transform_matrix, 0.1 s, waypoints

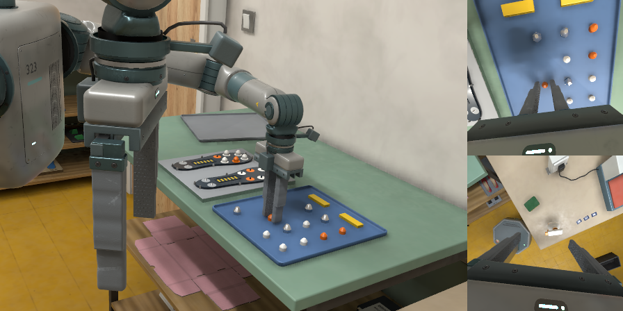R 394 -456 321, 0 0 -100, 0 -100 0, 128. L 578 218 20, 0 0 -100, 57 -82 0, 27. Base. Camera 503 -921 595, -2 93 -36, 100 5 7
right matrix: 1.000 0.000 -0.002 0.394 0.000 -1.000 0.002 -0.456 -0.002 -0.002 -1.000 0.321; gripper: 0.128
left matrix: 0.821 0.571 -0.004 0.578 0.571 -0.821 0.002 0.218 -0.002 -0.004 -1.000 0.020; gripper: 0.027
base: 0.000 0.000 0.000

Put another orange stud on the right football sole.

right matrix: 1.000 0.000 -0.001 0.394 0.000 -1.000 0.001 -0.456 -0.001 -0.001 -1.000 0.321
left matrix: 0.819 0.573 -0.005 0.577 0.573 -0.819 0.005 0.217 -0.001 -0.007 -1.000 0.020; gripper: 0.000
base: 0.000 -0.001 0.000
